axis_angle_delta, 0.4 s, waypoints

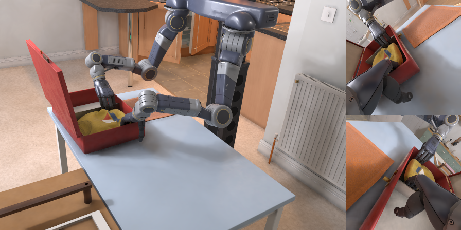R 465 -190 37, 0 -1 -100, -1 100 -1, 61, tips 15 9 125, 21 84 125, 4 84 125, -13 85 121, -28 87 110. L 466 85 38, 0 0 -100, 0 100 0, 60, tips 15 -9 124, 21 -84 125, 4 -84 125, -12 -85 122, -27 -87 109. Base. Camera 1042 1110 776, -52 -71 -48, -82 57 6

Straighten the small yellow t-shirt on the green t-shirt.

right position: 1.1 0.0 0.0; gripper: 6.0; thumb: 0.0 0.0 0.0; index: 0.0 -0.1 0.0; middle: 0.0 -0.1 0.0; ring: 0.0 -0.1 0.0
left position: 1.0 0.0 0.0; rotation: 0.25 -0.83 0.51 0.1; gripper: 6.0; thumb: 0.0 -0.1 0.0; index: 0.0 0.0 0.0; ring: 0.0 0.0 0.0; little: 0.0 0.1 0.0
base: 0.0 0.0 0.0
